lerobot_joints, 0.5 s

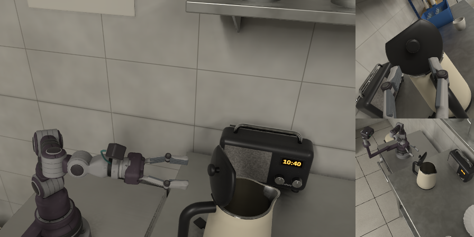R joints 28 19 -23 64 -66 2 27, 387 -82 266, 95 28 -10, 24 -92 -29, 42. Camera 510 -555 675, -23 83 -51, 96 27 1
{"j1.pos": 28.1, "j2.pos": 19.2, "j3.pos": -22.9, "j4.pos": 64.4, "j5.pos": -66.5, "j6.pos": 1.9, "j7.pos": 27.3, "grip.pos": 46}

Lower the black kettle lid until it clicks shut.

{"j1.pos": 30.2, "j2.pos": 22.8, "j3.pos": -20.8, "j4.pos": 61.5, "j5.pos": -66.3, "j6.pos": -4.6, "j7.pos": 28.6, "grip.pos": 46}
